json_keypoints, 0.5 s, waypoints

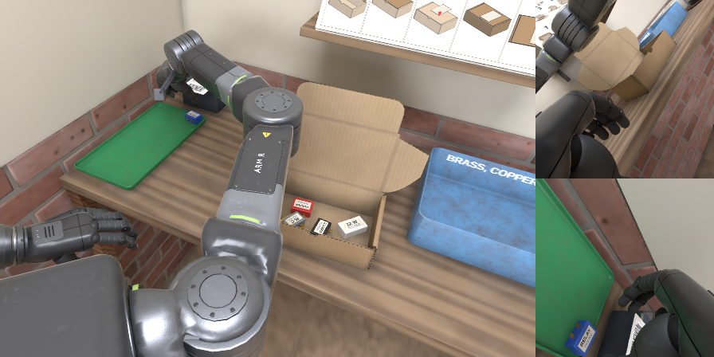R 767 -315 93, 30 -39 -87, 79 61 0, 56, tips 15 11 124, 23 83 126, 6 82 125, -10 40 66, -21 40 59. L 328 -100 62, 18 -49 -85, 0 87 -50, 60, tips 15 -10 125, 21 -84 125, 4 -84 125, -13 -85 121, -28 -87 109. Base. Camera -127 -188 614, 68 -29 -68, -36 -93 4
{"right": {"points": [731.1, -268.7, 197.9, 736.9, -338.6, 93.3, 797.4, -291.9, 93.4], "thumb": [14.9, 10.8, 124.3], "index": [23.3, 82.6, 125.6], "middle": [5.9, 82.0, 124.9], "ring": [-9.7, 40.4, 65.9], "little": [-21.4, 39.6, 59.2]}, "left": {"points": [306.4, -40.6, 164.6, 327.8, -65.2, 42.4, 328.0, -134.1, 82.3], "thumb": [14.6, -9.7, 124.9], "index": [21.3, -84.4, 125.1], "middle": [4.3, -84.4, 125.3], "ring": [-12.7, -84.6, 121.3], "little": [-27.9, -86.9, 109.4]}, "base": [0.0, 0.0, 0.000]}

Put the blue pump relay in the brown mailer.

{"right": {"points": [753.6, -291.4, 136.0, 752.1, -354.9, 27.4, 814.0, -310.8, 27.3], "thumb": [14.9, 11.8, 124.3], "index": [23.3, 82.5, 125.7], "middle": [6.0, 82.1, 125.0], "ring": [-9.7, 40.4, 66.1], "little": [-20.9, 39.6, 58.6]}, "left": {"points": [306.7, -40.8, 164.3, 328.1, -65.3, 42.1, 328.2, -134.4, 82.0], "thumb": [14.7, -9.6, 124.8], "index": [21.8, -84.9, 125.4], "middle": [4.4, -84.6, 125.4], "ring": [-12.7, -84.8, 121.3], "little": [-27.8, -86.9, 109.4]}}
